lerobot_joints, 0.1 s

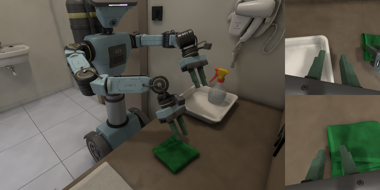R joints 80 23 -77 60 52 -67 -134, 705 -200 812, 59 -7 -81, -10 -100 1, 30. L joints 96 4 -81 54 70 -69 -149, 672 -12 945, 57 -20 -79, -34 -94 -1, 30. Torso joints 117. Camera 894 -608 1239, -60 63 -50, 73 68 -3
{"right_j1.pos": 80.4, "right_j2.pos": 22.8, "right_j3.pos": -77.5, "right_j4.pos": 60.1, "right_j5.pos": 52.2, "right_j6.pos": -67.0, "right_j7.pos": -134.1, "right_grip.pos": 27, "left_j1.pos": 95.8, "left_j2.pos": 4.4, "left_j3.pos": -80.8, "left_j4.pos": 53.9, "left_j5.pos": 69.8, "left_j6.pos": -68.7, "left_j7.pos": -148.5, "left_grip.pos": 27, "t1.pos": 116.9}

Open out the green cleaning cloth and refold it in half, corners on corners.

{"right_j1.pos": 80.3, "right_j2.pos": 22.8, "right_j3.pos": -77.5, "right_j4.pos": 60.3, "right_j5.pos": 52.0, "right_j6.pos": -67.1, "right_j7.pos": -133.8, "right_grip.pos": 24, "left_j1.pos": 95.7, "left_j2.pos": 4.4, "left_j3.pos": -80.8, "left_j4.pos": 53.9, "left_j5.pos": 69.7, "left_j6.pos": -68.6, "left_j7.pos": -148.5, "left_grip.pos": 27, "t1.pos": 116.9}
